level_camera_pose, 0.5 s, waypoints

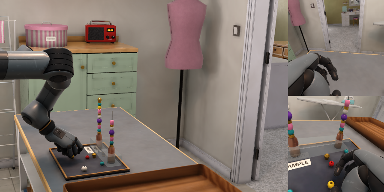R -263 608 1520, 10 90 41, 94 5 -34, 11, tips 18 27 108, 26 65 109, 6 44 75, -13 40 67. L -353 427 1810, 42 87 -27, -56 1 -83, 10, tips 17 -28 107, 26 -64 109, 6 -44 75, -13 -40 66. Base. Camera 640, 1 23 97, 100 -4 0
R434652630510590541594505466011t500500500i500500500m500500500r500500500 L412607703542587473444501417010t500500500i500500500m500500500r500500500 B500500500

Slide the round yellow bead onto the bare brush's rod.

R436657632510590541594505466011t501500499i500501500 L412607702541587473445501417010i499500500r500500499
